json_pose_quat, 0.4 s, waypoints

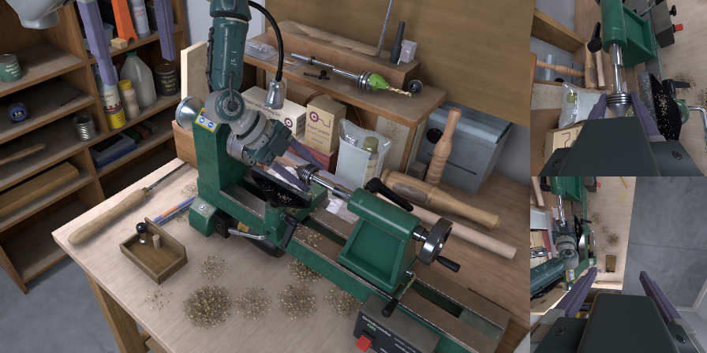R 294 26 594, 0 0 -100, 0 -100 0, 80. L 385 302 279, 54 46 -70, 0 -83 -55, 42. Camera 739 -247 830, -50 57 -65, 76 66 0
{"right": {"position": [0.294, 0.026, 0.594], "rotation": [0.000, 1.000, 0.000, 0.000], "gripper": 0.080}, "left": {"position": [0.385, 0.302, 0.279], "rotation": [0.277, -0.919, 0.083, -0.269], "gripper": 0.042}}

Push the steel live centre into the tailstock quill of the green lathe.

{"left": {"position": [0.414, 0.302, 0.280], "rotation": [0.236, -0.929, 0.069, -0.275], "gripper": 0.032}}
